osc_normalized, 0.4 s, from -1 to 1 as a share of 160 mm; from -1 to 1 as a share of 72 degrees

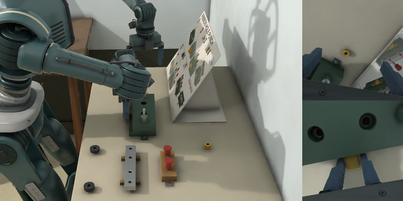R 318 39 836, -1 1 -100, -1 -100 -1, 29. L 391 238 925, -1 1 -100, 94 34 0, 110. Base. Camera 356 -1261 1673, 3 85 -52, 100 -4 0

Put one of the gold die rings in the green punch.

[0.006, 0.001, 0.028, 0.000, 0.000, 0.000, 0.38, 0.001, -0.014, -0.025, 0.000, 0.000, 0.000, -0.27, 0.000, 0.000, 0.000]
